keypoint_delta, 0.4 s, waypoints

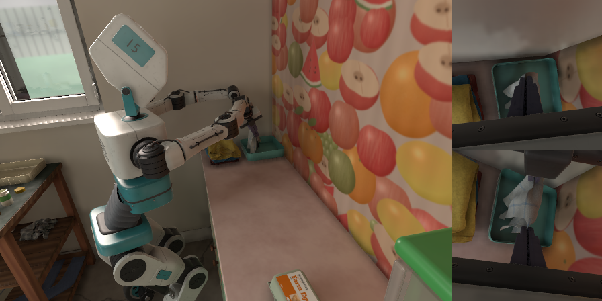R 126 549 1357, 29 84 46, 90 -40 16, 2. L 104 550 1485, 34 88 32, 90 -40 15, 2. Base. Camera 701, -3 43 90, 100 8 0

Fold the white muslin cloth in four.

R487493498476507495486508497 L488493497475511497482504498 B500500500
